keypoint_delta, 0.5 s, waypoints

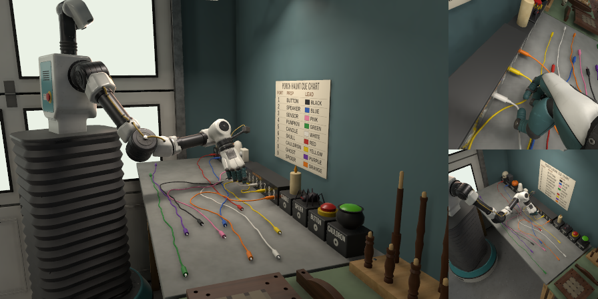R 63 378 1279, 21 95 21, 27 15 -95, 10, tips 17 29 106, 18 65 108, 7 44 74, -10 41 65, -22 39 58. Base. Camera 419, 0 19 98, 100 2 0

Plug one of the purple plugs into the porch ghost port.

R484495495498500504501501496t500500500i500500500m500500500r500499501l500500502 B500500500
